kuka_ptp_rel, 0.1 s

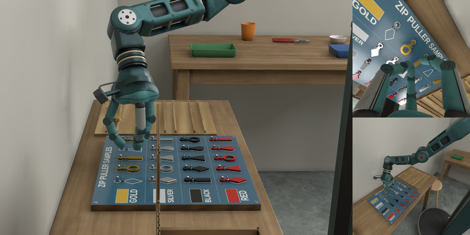R joints -25 38 41 42 -77 90, 498 282 864, -2 1 -100, 28 -96 -2, 15, tips 0 -8 152, 27 16 152, -7 4 152. Torso joints 787. Base. Camera 461 1393 1302, -4 -94 -33, -100 4 2

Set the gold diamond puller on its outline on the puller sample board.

PTP_REL {A1 0.90, A2 1.08, A3 -1.88, A4 -1.80, A5 -4.76, A6 -7.89}
GRIP(12.9)
